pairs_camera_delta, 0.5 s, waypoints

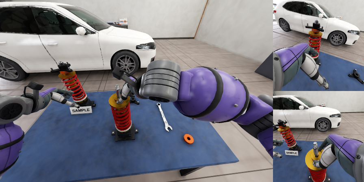R -65 25 369, -57 60 56, 8 -64 76, 19, tips 16 24 124, 16 73 125, 7 43 68, -10 40 61. L -306 40 442, 49 31 82, 66 48 -58, 96, tips 15 12 123, 21 -105 124, 4 -106 126, -12 -107 122. Base. Camera 1267, 0 -76 -65

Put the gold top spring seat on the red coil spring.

R: position x=+0 y=+1 z=+1 rotation rx=-0.1 ry=+0.0 rz=+0.0 grip=+3 thumb thumb_x=-1 thumb_y=-2 thumb_z=+0 index index_x=-1 index_y=+1 index_z=+0 middle middle_x=+0 middle_y=+1 middle_z=+1 ring ring_x=+0 ring_y=+1 ring_z=+0 | L: position x=+0 y=+0 z=+0 thumb thumb_x=-1 thumb_y=+1 thumb_z=+0 index index_x=+0 index_y=-1 index_z=-1 middle middle_x=+0 middle_y=-1 middle_z=+0 | base forward=+0 left=+0 turn_left=+0.0
